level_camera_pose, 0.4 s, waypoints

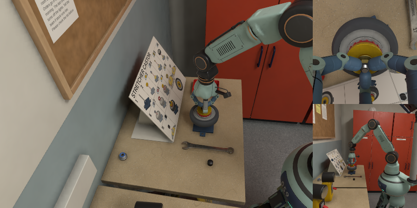R 119 772 715, -1 100 1, -91 0 -41, 12, tips 0 -14 132, 12 7 132, -12 7 132. Base. Camera 886, -8 71 70, 99 11 0
R530693429499600501409500459012t500500500i500500500m500500500 B500500500

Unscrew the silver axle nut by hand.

R530693429500600501470501405000t500505497i492496495m508495494
